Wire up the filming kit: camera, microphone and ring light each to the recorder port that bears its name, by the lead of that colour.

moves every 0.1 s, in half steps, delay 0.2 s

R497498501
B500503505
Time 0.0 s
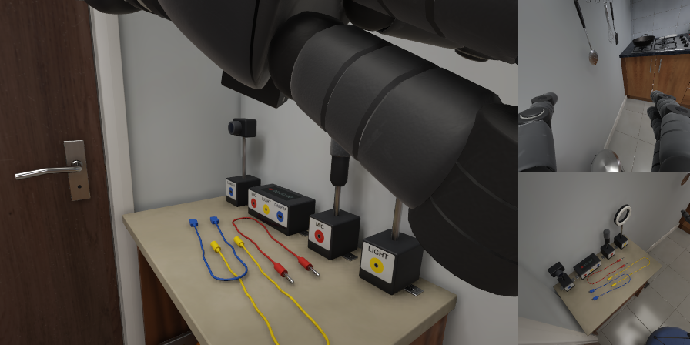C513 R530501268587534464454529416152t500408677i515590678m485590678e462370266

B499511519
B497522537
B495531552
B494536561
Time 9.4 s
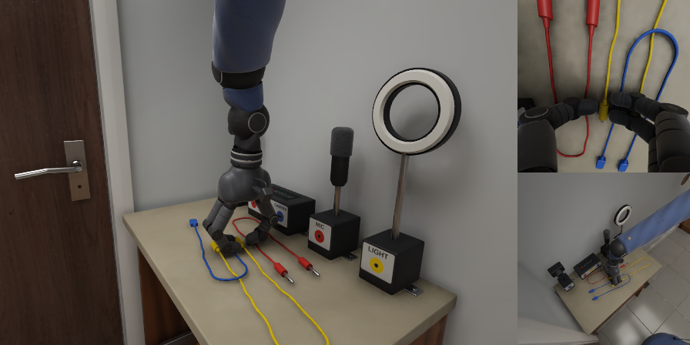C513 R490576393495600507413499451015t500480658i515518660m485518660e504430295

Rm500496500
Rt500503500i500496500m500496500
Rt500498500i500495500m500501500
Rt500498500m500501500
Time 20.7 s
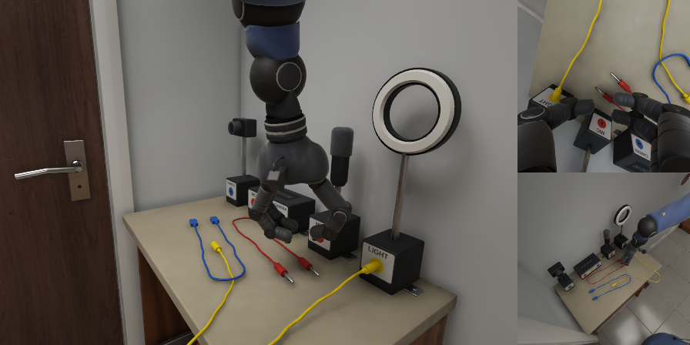C513 R516557366520597516409512540026t500475658i515523660m485523660e514426256

R445500527499462502500
R445500527497462503500
R447502527496464505500
R447502527494464506500e494500532
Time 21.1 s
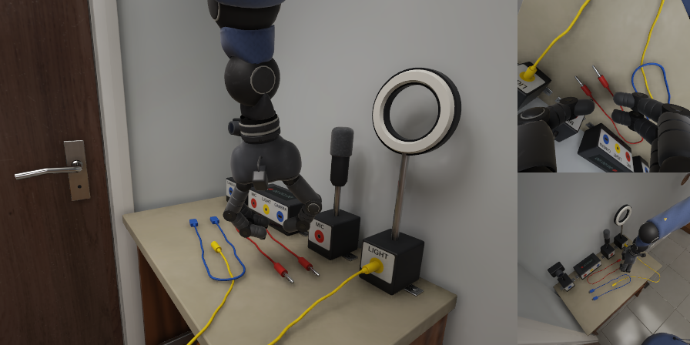C513 R505558371516596522402513514026t500475658i515523660m485523660e514426259

R447502527492464506500e491496541
R447500527489466507500e489496549
R447502527487466507500e487498555
R452502527488466505500e484498558
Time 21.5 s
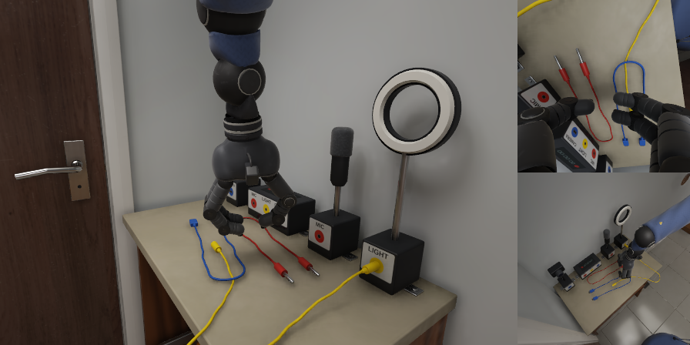C513 R494559377506598520401509487026t500475658i515523660m485523660e512425266

R452502525488468505500e481498559
R459502523491472503500e481496553
R467500517493478502500
R478498510495486503500
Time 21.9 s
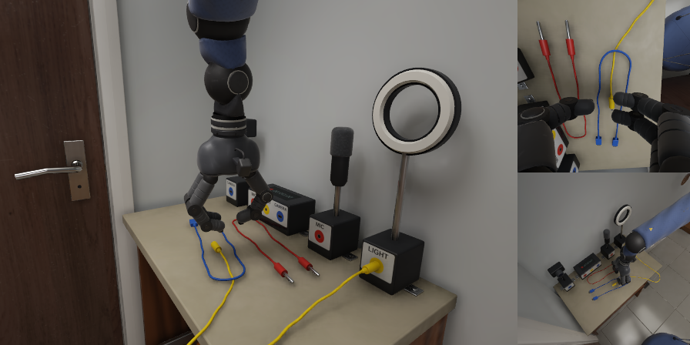C513 R484560382498599512407503463026t500475658i515523660m485523660e509424278

hold
hold
hold
hold
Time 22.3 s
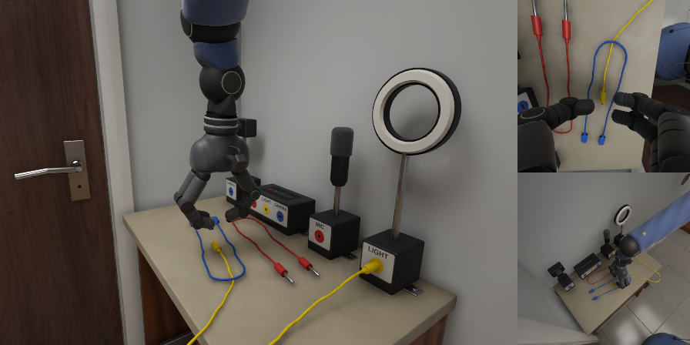C513 R479560385495600508412499453026t500475658i515523660m485523660e506423284

hold
R494514505499498497500t500501500
R494532506499494497500t500504499i500498499m500498499
R495548509501494498500t500503500i500498500m500498500
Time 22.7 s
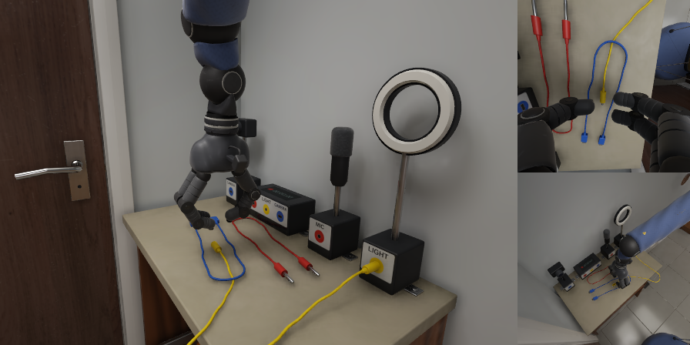C513 R479560385495600508412499453026t500475658i515523660m485523660e506423284

R496552507501494498500t500503499i500497499m500497499
R497550503t500506498i500495498m500495498
R497540503t500498501i500500501m500500501
R496528501t500501500i500498500m500498500e501518511
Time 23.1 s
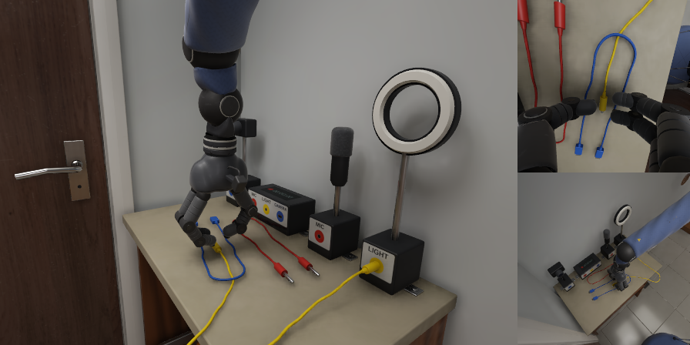C513 R479571386496600507414500449021t500478657i515521659m485521660e506429289

R496518501t500497502i500502501m500502501e499510508
Re501508503
R498500499
Ri500501501
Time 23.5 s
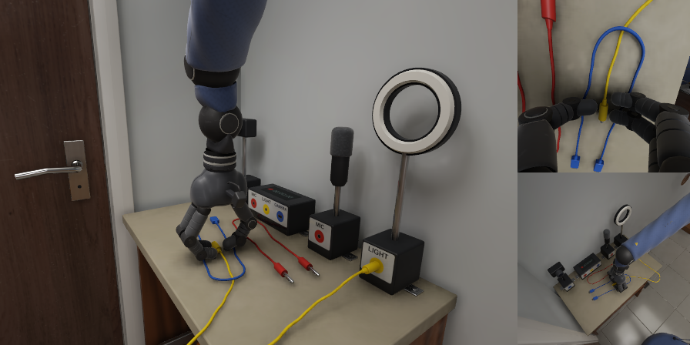C513 R478577386496600507414500449019t500478658i515520659m485520660e506433291

Rt500505500i500497501m500496500
Rt500506500i500496501
Ri500496500m500495500
Rt500504500i500495500m500495500
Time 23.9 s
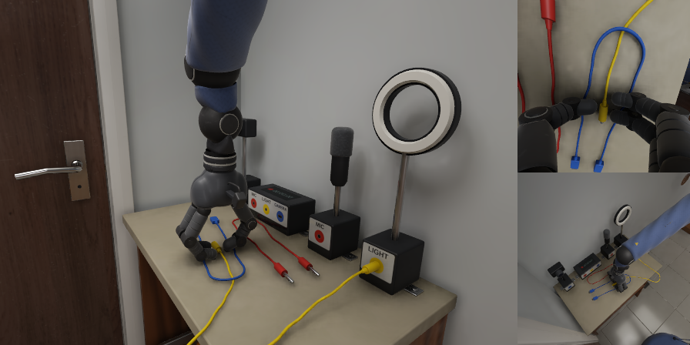C513 R479577386496600507414501449017t500480659i515520660m485520660e507433291

Rt500503500i500495500m500495500
Rm500495500
Rt500498500i500495500m500501500
Ri500495500
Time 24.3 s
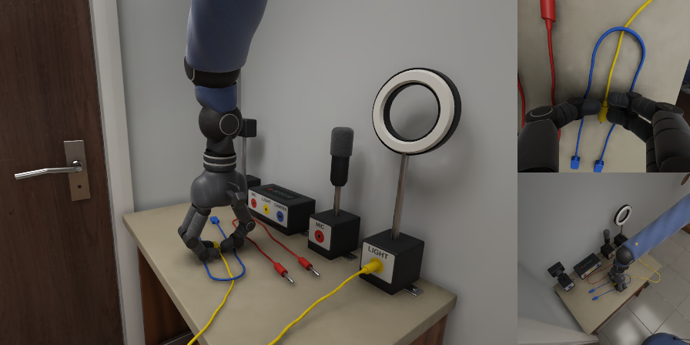C513 R479577386496600507414501449007t500484659i515514660m485515660e507433291

Ri500495500
Ri500495500
Ri500495500
Ri500495500
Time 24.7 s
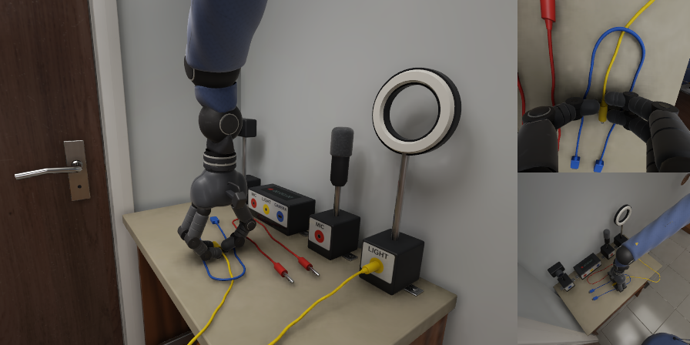C513 R479577386496600507414501449008t500482659i515510660m485516660e507433291

Ri500495500
Rt500503499i500499499m500498499
Rt500507497i500496497m500495498
Rt500511495i500494496m500492497
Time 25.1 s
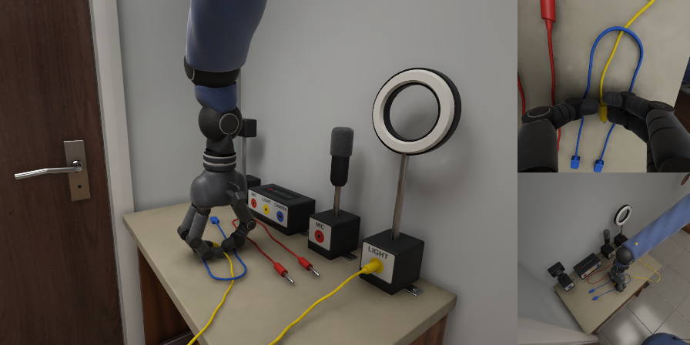C513 R479576386496600507414501449007t500482659i515506661m485516660e507433291

Rt500509495m500493497
Rt500507497i500494497m500494498
hold
hold
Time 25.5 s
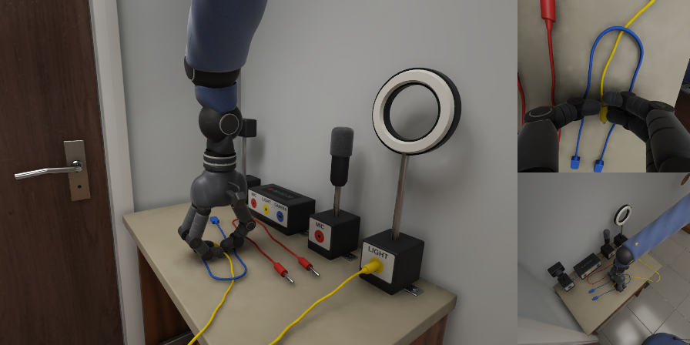C513 R479577386496600507414501449004t500484658i515507660m485515660e507433291

R497482501t500507497m500494497
R497462503502502501500
R499448508504512501500
R501446511508522501500
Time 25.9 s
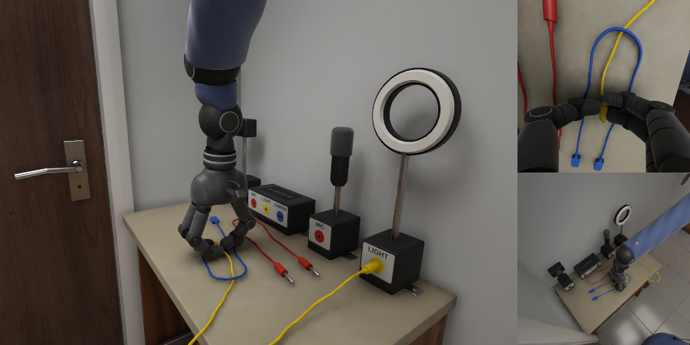C513 R479574386496600507414501449004t500485658i515507661m485515660e507432291

R503458516510530501500
R503470518513534500500e510502474
R502482520513534500500t500508496i500492496m500493497
R502486521513534498500t500509495i500491495m500492496
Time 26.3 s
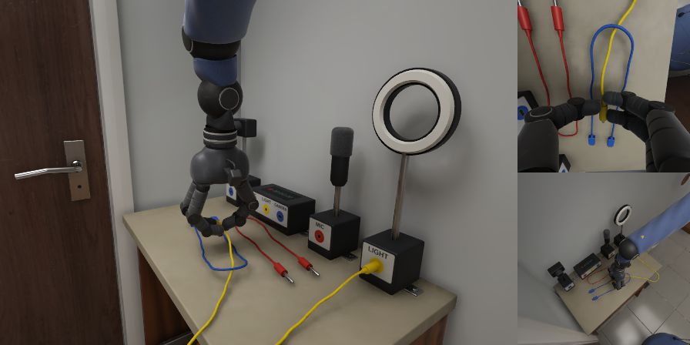C513 R479565389498599514407503464003t500485658i515507661m485515660e508429285

R502490520513536498500t500510495
R502492520511536497500t500510494i500490494m500491495
R502494520509536497500
R502496521508536496500e496508520
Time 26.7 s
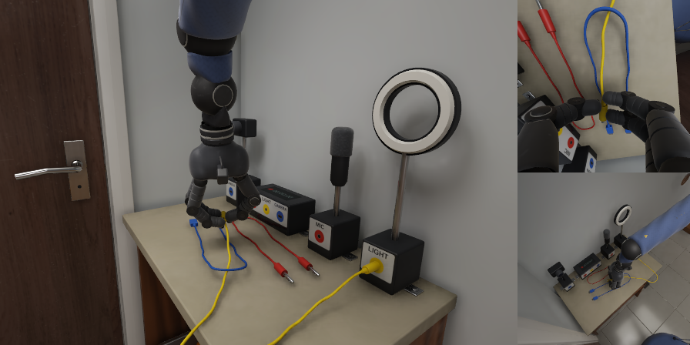C513 R481563393504597523401506490003t500485658i515507661m485514660e509431282

R502498521505536497500e491504529
R501498523503536497500
R502500521501538498500
R502500521497538501500t500509495i500491495m500492496
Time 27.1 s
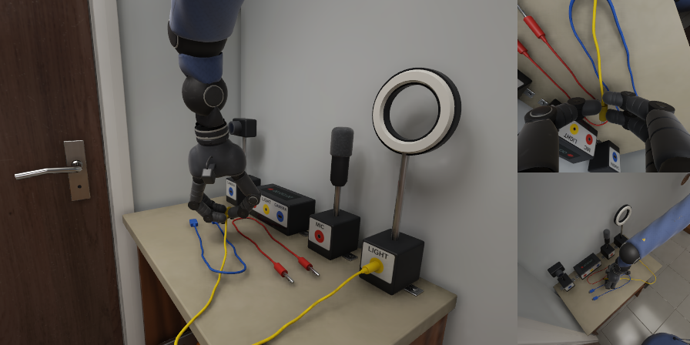C513 R482562398512596525402508517003t500485658i515507661m485514660e509432285

R504502522495536503500t500508496i500492495m500493497
R504506522494536505500t500509495i500491495m500492496
R504506522494536506500t500507497i500492496m500493497
R504506522493534508500t500507496e482516543
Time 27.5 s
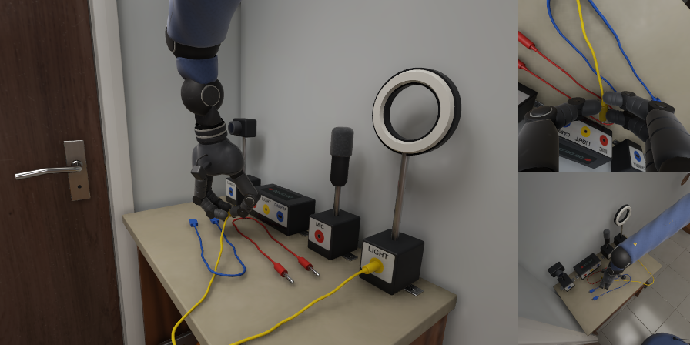C513 R483563402517597519410507543003t500485658i515507661m485514660e506434294

R505506523493534510500
R505508523492534512500t500508496
R507508523494534513500
R511508524494534511500
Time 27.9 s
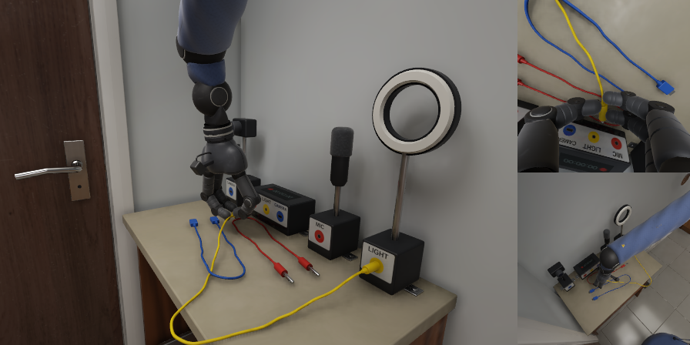C513 R485565407514599510424504564003t500485659i515507662m485514661e502437302

R516508528494532511500
R520506529496528511500
R524502529498518508500
R526500523499508502500
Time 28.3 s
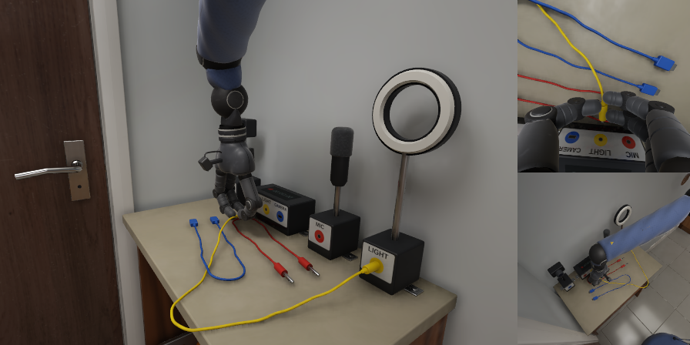C513 R488567412506600504441501581003t500485659i515507662m485514661e501444308

R517498514
hold
hold
hold
